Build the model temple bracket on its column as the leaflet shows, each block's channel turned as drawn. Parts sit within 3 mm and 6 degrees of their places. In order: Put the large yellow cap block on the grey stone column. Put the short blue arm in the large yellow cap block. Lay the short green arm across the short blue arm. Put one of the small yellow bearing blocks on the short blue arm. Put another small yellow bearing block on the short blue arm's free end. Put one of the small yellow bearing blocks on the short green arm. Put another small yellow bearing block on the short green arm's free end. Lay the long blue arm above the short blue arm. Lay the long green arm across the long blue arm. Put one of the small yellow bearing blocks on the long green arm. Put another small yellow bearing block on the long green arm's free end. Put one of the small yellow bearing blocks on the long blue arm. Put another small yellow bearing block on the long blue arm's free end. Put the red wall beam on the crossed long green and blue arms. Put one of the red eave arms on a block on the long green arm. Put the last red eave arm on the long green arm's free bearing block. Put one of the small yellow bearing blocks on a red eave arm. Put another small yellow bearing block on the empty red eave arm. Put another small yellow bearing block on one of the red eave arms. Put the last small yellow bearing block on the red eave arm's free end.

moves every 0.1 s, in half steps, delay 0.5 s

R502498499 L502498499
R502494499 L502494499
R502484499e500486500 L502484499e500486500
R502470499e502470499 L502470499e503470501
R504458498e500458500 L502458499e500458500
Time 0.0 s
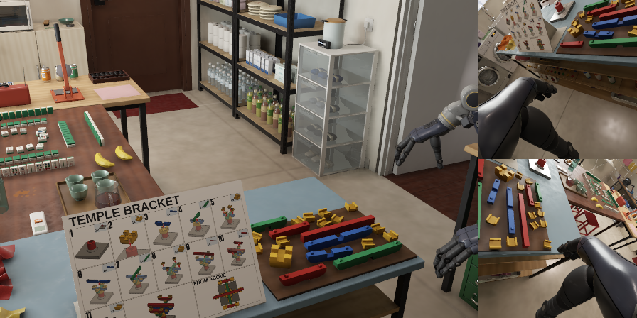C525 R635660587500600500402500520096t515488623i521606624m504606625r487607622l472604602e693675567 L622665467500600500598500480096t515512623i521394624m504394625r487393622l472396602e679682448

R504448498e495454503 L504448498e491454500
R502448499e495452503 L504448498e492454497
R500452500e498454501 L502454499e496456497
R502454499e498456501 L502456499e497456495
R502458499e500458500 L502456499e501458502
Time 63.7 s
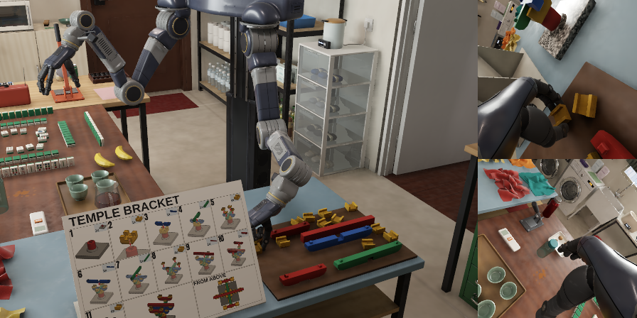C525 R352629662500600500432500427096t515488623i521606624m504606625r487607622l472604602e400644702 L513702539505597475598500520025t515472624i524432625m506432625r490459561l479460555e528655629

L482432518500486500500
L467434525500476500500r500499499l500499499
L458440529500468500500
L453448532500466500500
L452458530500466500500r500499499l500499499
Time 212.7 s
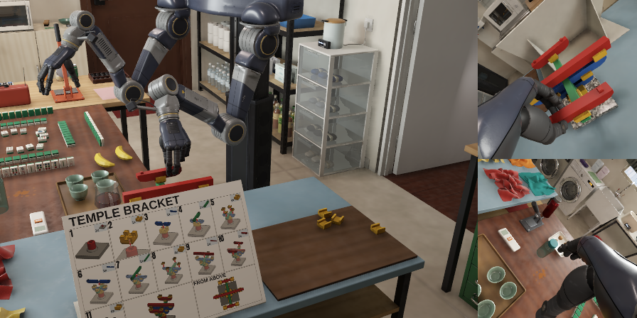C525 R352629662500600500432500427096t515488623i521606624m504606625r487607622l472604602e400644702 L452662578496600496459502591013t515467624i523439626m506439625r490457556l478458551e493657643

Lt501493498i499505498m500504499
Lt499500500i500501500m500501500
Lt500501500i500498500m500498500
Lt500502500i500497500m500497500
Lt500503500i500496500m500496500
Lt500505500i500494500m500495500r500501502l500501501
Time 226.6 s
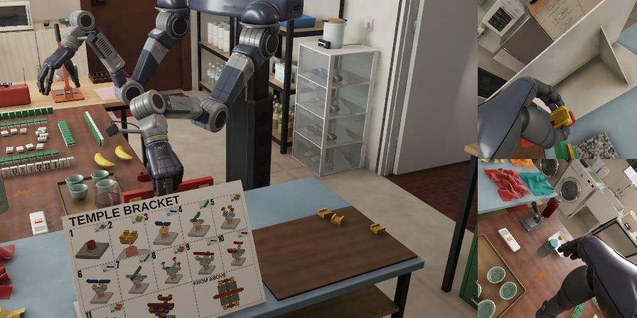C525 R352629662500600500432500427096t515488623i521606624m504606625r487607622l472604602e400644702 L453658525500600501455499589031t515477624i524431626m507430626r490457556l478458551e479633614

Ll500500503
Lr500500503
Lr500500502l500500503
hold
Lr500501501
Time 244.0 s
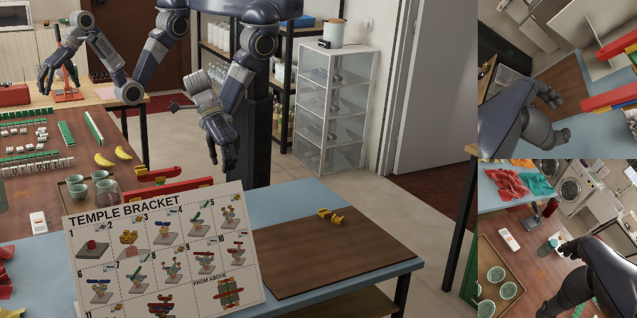C525 R352629662500600500432500427096t515488623i521606624m504606625r487607622l472604602e400644702 L494657573504600505436499577039t515481624i523427625m507426626r490459565l479461559e485655651

L603534506501488497500
L603534506501488497500
L601536507501488497500
L601536507501488497500
L602536508503488496500
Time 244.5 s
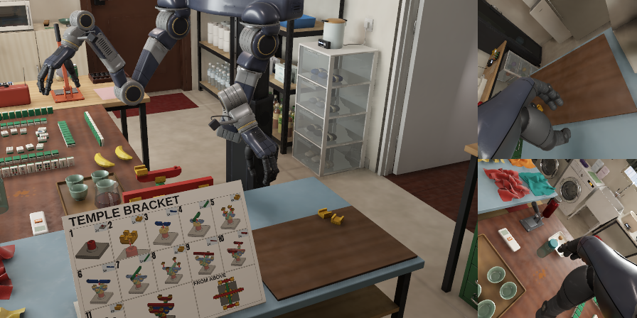C525 R352629662500600500432500427096t515488623i521606624m504606625r487607622l472604602e400644702 L522667574506600508428499569039t515481624i523427625m507426626r490459565l479461559e498660654

L602536508503488496500
L598538506501490497500
L591542505501490497500
L578542505501490497500
L562540503501492497500
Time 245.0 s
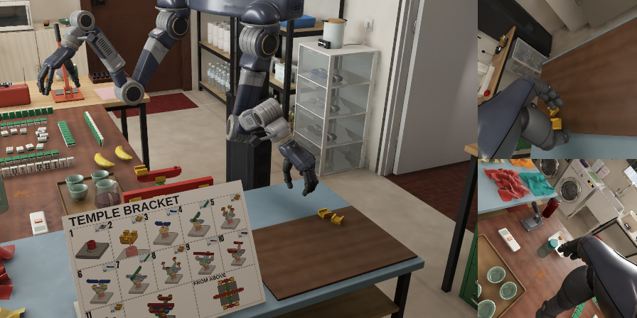C525 R352629662500600500432500427096t515488623i521606624m504606625r487607622l472604602e400644702 L550677576507599511420499560039t515481624i523427625m507426626r490459565l479461559e503661653

L544536503
L526534503499498498500
L512524501
L505510502
hold
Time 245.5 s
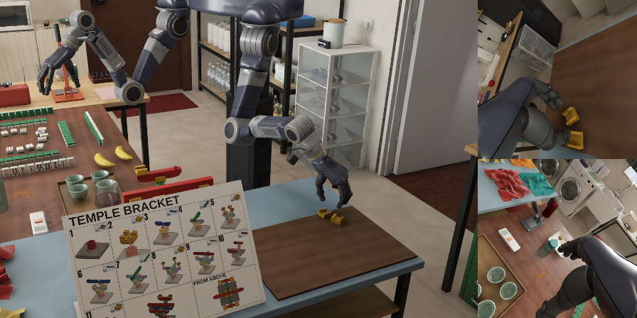C525 R352629662500600500432500427096t515488623i521606624m504606625r487607622l472604602e400644702 L573689578507599513415499552039t515481624i523427625m507426626r490459565l479461559e503659645

hold
hold
L500498500
L500500500
L498508501
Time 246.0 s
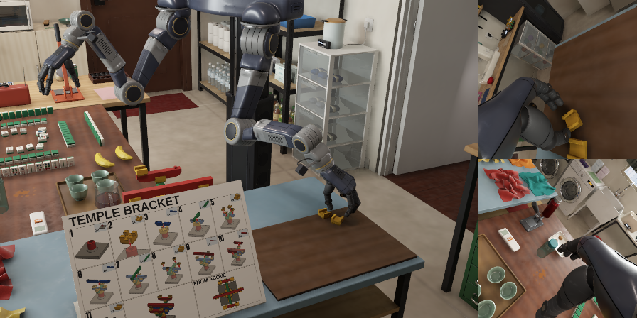C525 R352629662500600500432500427096t515488623i521606624m504606625r487607622l472604602e400644702 L577694578508599513414500551039t515481624i523427625m507426626r490459565l479461559e503660645

L497516504
L499522503500498500500
L501524502
L501522502
L501518502
L500512500
L500508500
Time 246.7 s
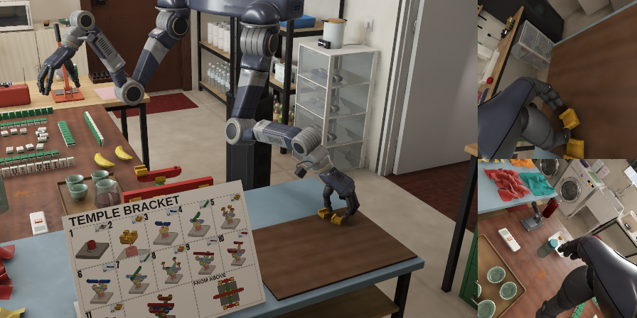C525 R352629662500600500432500427096t515488623i521606624m504606625r487607622l472604602e400644702 L577697578508599513414500551039t515481624i523427625m507426626r490459565l479461559e504660647

hold
L501500502
Lt500495500i500504500m499505500
Li500505500m499506500
Lt500495500i500505500m500506500
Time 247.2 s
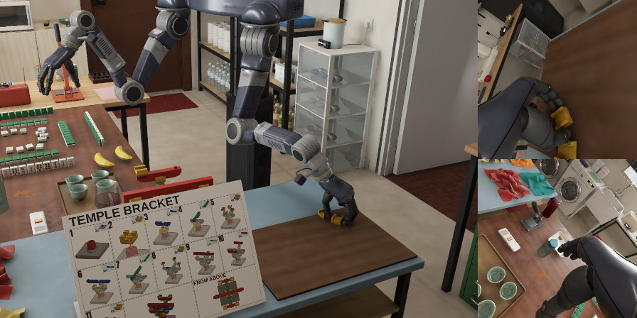C525 R352629662500600500432500427096t515488623i521606624m504606625r487607622l472604602e400644702 L577702578508599514414500551039t515481624i523427625m507426626r490459565l479461559e504660648

Lt500496500i500505500m500506500
Lt500496500i500505500m500506500
Lt500501500i500505500m500501500
Lt501494498i500502499m500503498
Lt501487496i499504498m500505497r500500498l500499498
Lt502481495i499505498m500507497r500500497l501500497
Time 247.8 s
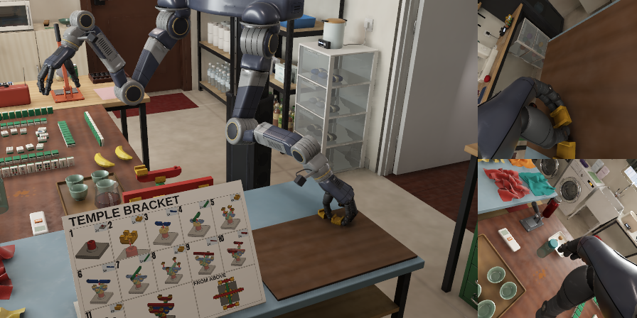C525 R352629662500600500432500427096t515488623i521606624m504606625r487607622l472604602e400644702 L577702578508599513414500551029t515476624i523432625m506432626r490459565l479461559e505660648

Lt501483496i499507498l501500497
Lt501485496m499508497r500500497l501500497
Lr500500497
Ll500500498
Lr500500497l500500498
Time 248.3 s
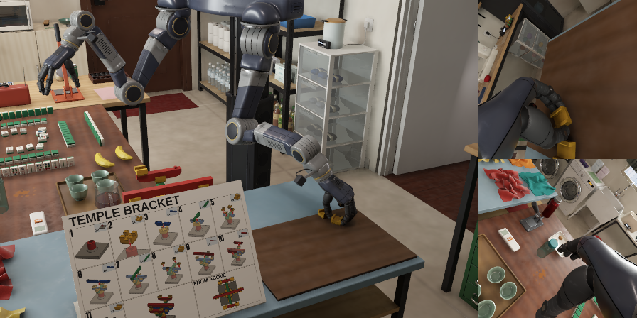C525 R352629662500600500432500427096t515488623i521606624m504606625r487607622l472604602e400644702 L577702578508599513414500551026t515474624i523434625m506434625r490459564l479461558e504660648

hold
L499498503
Lr499499498l500499499
L499500503
hold
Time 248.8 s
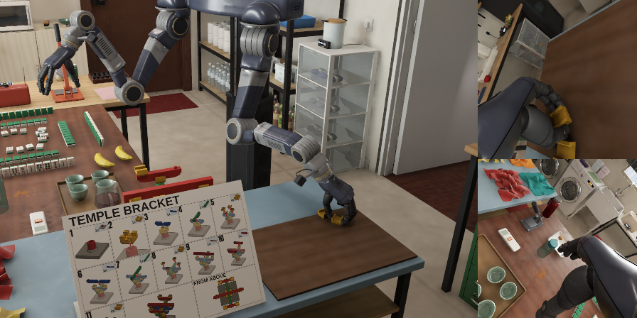C525 R352629662500600500432500427096t515488623i521606624m504606625r487607622l472604602e400644702 L577702578508599513414500551025t515474624i523434625m506434625r490459559l479461553e505660648

Lr500499499l500499499
hold
L499488503
L496470502500502500500
L479460502500504500500
L453460500500508500500
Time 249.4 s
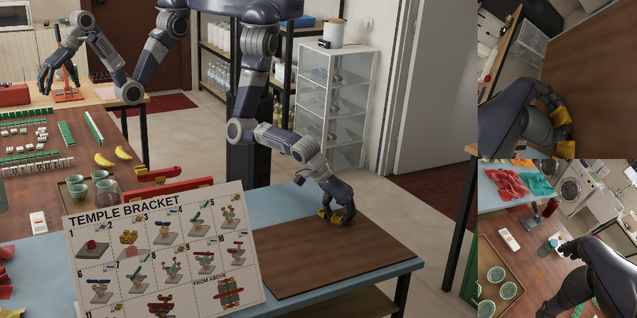C525 R352629662500600500432500427096t515488623i521606624m504606625r487607622l472604602e400644702 L576702578508599513414500551025t515474624i523434625m506434625r490458557l478460552e505660648

L433460499500510500500
L416460496501512502500
L408460494501514502500t500485496r500499499l500499499
L404460491501516502500
L402460485501516502500
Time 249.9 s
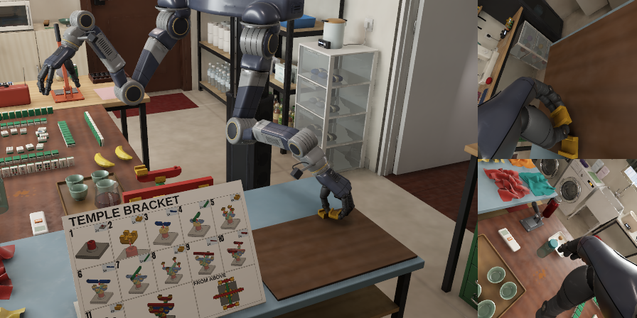C525 R352629662500600500432501427096t515488623i521606624m504606625r487607622l472604602e400644702 L571695578509599513416500554025t515474624i523434625m506434625r490458556l478459551e505661651

L402460481501516502500
L405460477501516502500
L405460475501516502500e448490472
L408460471500516500500e440486469
L409460468500516500500
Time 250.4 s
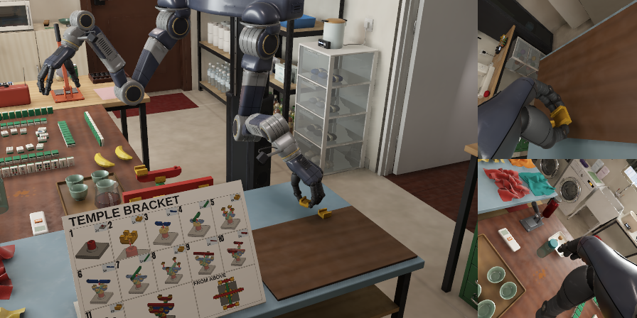C525 R352629662500600500432500427096t515488623i521606624m504606625r487607622l472604602e400644702 L546684575510599512424500565025t515474624i523434625m506434625r490457556l478458550e509662658

L412460465501516502500
L412460460501516502500
L415462457501516502500
L417462452498516501500
L419460448498516501500
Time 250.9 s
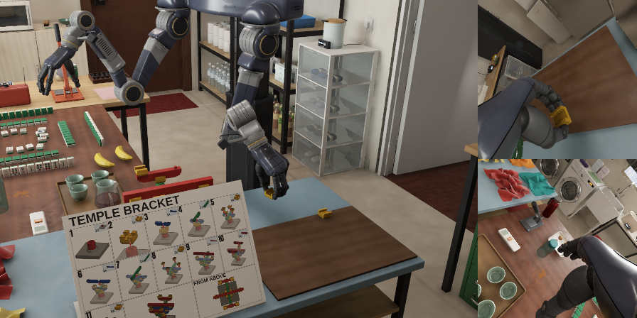C525 R352629662500600500432501427096t515488623i521606624m504606625r487607622l472604602e400644702 L520673567512599510434500576025t515474624i523434625m506434625r490457556l478458550e496659651

L419460448499516503500
L423464446499516503500
L429468445500514500500
L440472449500512500500
L450478456498512501500
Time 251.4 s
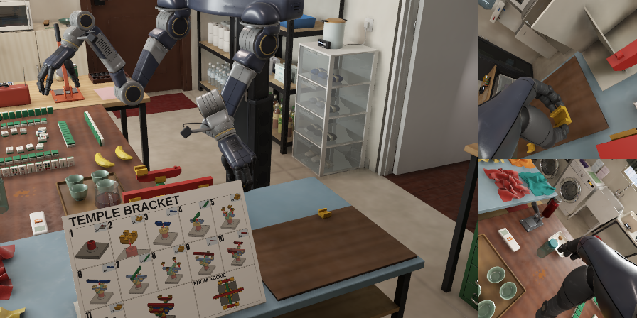C525 R352629662500600500432500427096t515488623i521606624m504606625r487607622l472604602e400644702 L496662553512599509447499585025t515474624i523434625m506434625r490457556l478458550e481650639

L464490466
L477502480499506503500
L488508490
hold
hold
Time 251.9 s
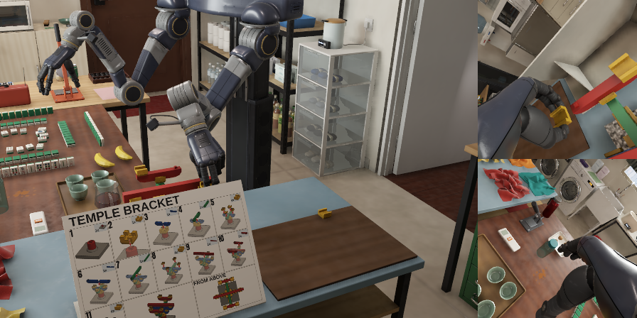C525 R352629662500600500432500427096t515488623i521606624m504606625r487607622l472604602e400644702 L478654539513599508458498591025t515474624i523434625m506434625r490457556l478458550e472639628

hold
hold
L504502503499498498500
L506502504498498496500
L506504504498498496500
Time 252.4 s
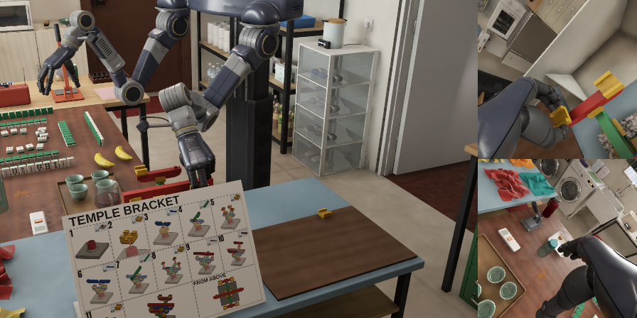C525 R352629662500600500432500427096t515488623i521606624m504606625r487607622l472604602e400644702 L474655535512599507460498592025t515474624i523434625m506434625r490457556l478458550e472637626

hold
L501504502
hold
L501502502
L501504502
L501504502
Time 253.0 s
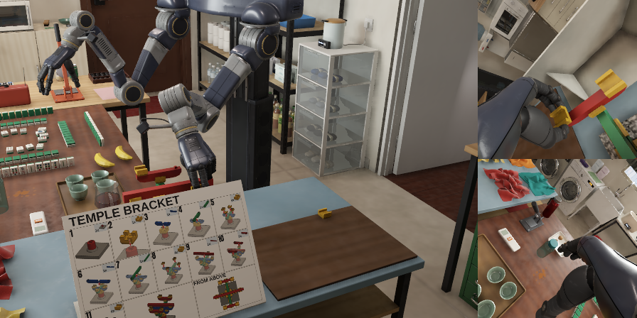C525 R352629662500600500432501427096t515488623i521606624m504606625r487607622l472604602e400644702 L475656536514599506459500591025t515474624i523434625m506434625r490457556l478458550e472638627

L501504502
hold
hold
hold
Lt500493499i500504499m500504499
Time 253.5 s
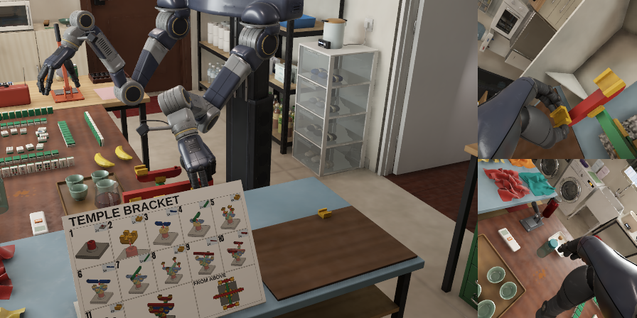C525 R352629662500600500432500427096t515488623i521606624m504606625r487607622l472604602e400644702 L475657536514599506459500591025t515474624i523434625m506434625r490457556l478458550e472638627

Lt499500500i500501500m500501500
Lt500501500i500498500m500498500
Lt500502500i500497500m500497500
Lt500503500i500496500m500496500
Lt500504500i500495500m500494500r500501502l500501501
Lt501503500r500503503l501502505
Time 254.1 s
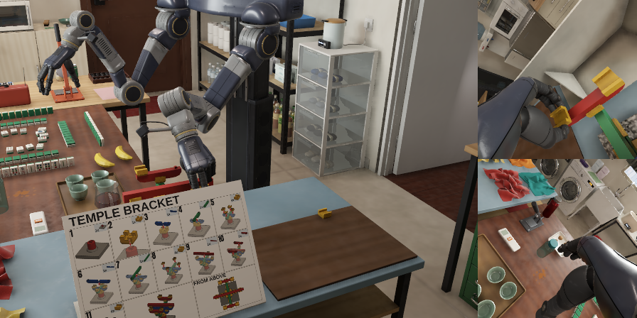C525 R352629662500600500432500427096t515488623i521606624m504606625r487607622l472604602e400644702 L475658536514599506459500591027t514475624i524434625m506434626r490457556l478458550e472638627

Li500497500r500502506l500501504
Lr500501504l500500504
Ll501501504
Lr500500502
Lr500500502l501501503
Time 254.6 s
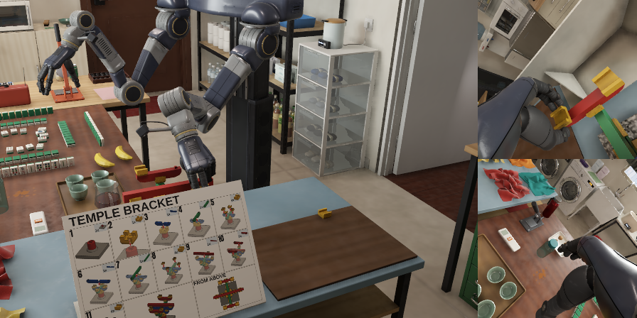C525 R352629662500600500432500427096t515488623i521606624m504606625r487607622l472604602e400644702 L475658536514599506459500591037t514480624i524428625m506427626r490459557l478459552e472638627

L503486501r500500502
L503466501r500500502e486482494
L519460511r500500502l500500501
L546472527499500503500r500500502
L570494539497498504500
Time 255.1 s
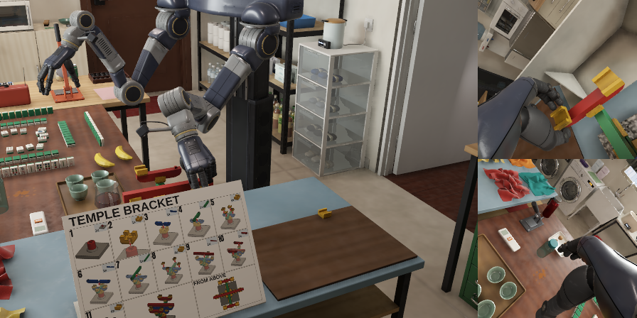C525 R352629662500600500432500427096t515488623i521606624m504606625r487607622l472604602e400644702 L475658536514599506459500591039t515480624i524426625m506426626r490460563l479461558e472638627

L584514546497498504500
L593528550500498504500
L593536550500498504500
L591542549499498503500
L591544549499498503500
